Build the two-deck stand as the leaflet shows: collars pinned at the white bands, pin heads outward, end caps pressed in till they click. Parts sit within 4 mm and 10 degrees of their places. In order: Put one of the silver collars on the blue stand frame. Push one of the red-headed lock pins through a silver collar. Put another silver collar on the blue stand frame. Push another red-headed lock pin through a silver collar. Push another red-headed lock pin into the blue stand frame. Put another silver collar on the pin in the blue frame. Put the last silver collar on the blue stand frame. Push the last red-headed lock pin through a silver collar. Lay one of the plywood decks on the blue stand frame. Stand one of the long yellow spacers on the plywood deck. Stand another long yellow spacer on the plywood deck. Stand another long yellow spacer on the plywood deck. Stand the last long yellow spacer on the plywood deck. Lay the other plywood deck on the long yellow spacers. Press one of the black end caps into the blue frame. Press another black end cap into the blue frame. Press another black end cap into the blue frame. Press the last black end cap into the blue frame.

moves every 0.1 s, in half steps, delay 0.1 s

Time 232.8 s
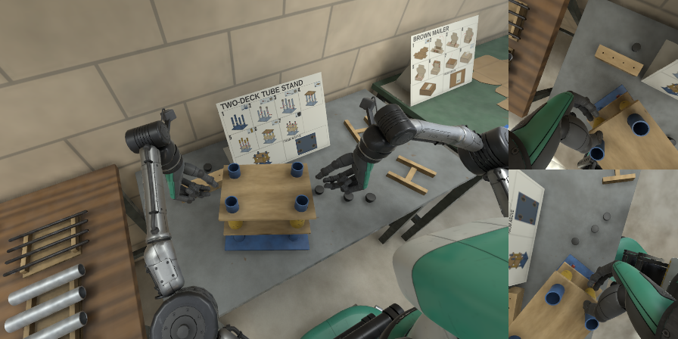C552 R543630344421562499561579505027t515526624i524568625m507568625r490540566l478539559e638614348 L466630340575566500566425497027t515474624i524432625m507432625r490460566l479461559e471608263

R540530528532442487500 L520450552524540530500m500490500
R536542526531442485500t500494500e538514498 L525466559526544533500e524474517
R532544524533442484500i500502500 L525478559527546535500e515482511
R534544523534440485500 L526484557527548535500e510492503
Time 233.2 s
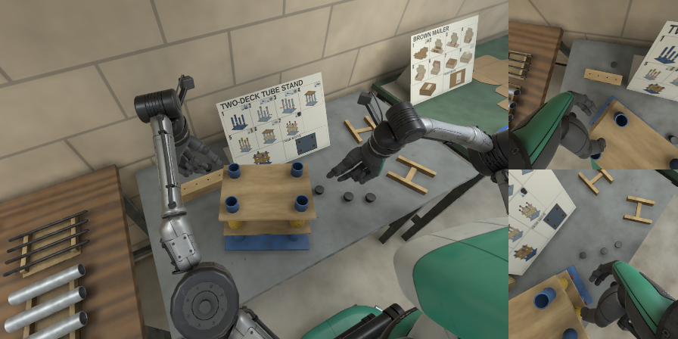C552 R551635349432571483558567546052t515513624i524580625m507581625r490540566l478539560e645616348 L469619350560580493574442466053t515487624i524419625m506419625r490460566l479461559e478601269

R534546523534440485500 L528492559527548535500e504498502
R534544523533442484500 L530494562529546533500e500500500
R534544523533442484500 L532496561529546533500
R532546521532442487500 L528500556529546533500
